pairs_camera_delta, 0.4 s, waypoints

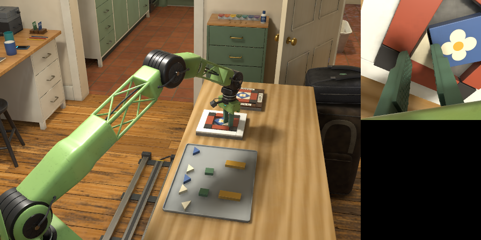R 228 24 2063, 1 87 49, -53 -41 74, 27. Base. Camera 1886, -1 -87 -49

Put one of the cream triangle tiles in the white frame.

position x=+0 y=+0 z=+0 rotation rx=+0.2 ry=+0.2 rz=+0.0 grip=+15 | base forward=+0 left=+0 turn_left=+0.0
